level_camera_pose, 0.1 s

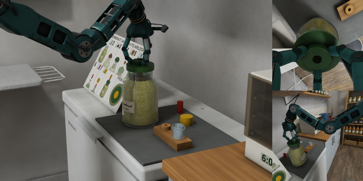R 12 405 1615, 0 100 0, -55 0 -83, 46, tips 0 -32 151, 27 15 151, -28 16 151. Base. Camera 663, 0 31 95, 100 1 0
R503601654500600500445500417046t500500500i500500500m500500500 B500500500

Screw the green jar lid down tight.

R503601654500600500444500417031t500527488i468481481m533481481
